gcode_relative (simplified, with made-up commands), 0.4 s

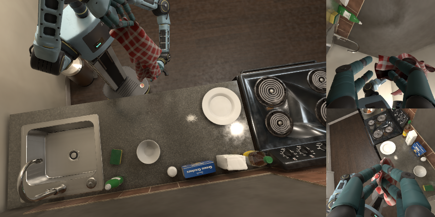R 399 -20 1639, 51 36 -78, 42 -90 -14, 0, tips 19 -5 132, 19 11 132, -19 8 132, -19 -9 132. L 423 25 1112, 20 -87 45, 43 49 76, 34, tips 19 25 131, 19 -25 130, -19 -25 130, -19 25 130. Camera 740 -278 2153, -13 17 -98, 81 59 -1

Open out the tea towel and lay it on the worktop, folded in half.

T2 G91 G1 X5.9 Y-16.0 Z9.1 A0.1 B0.7 C0.8 S37.9
T2 M100 (thumb) 0.0 0.3 0.4
T2 M100 (index) 0.0 0.7 -0.3
T2 M100 (middle) 0.0 0.7 -0.3
T2 M100 (ring) 0.0 -0.5 -0.2
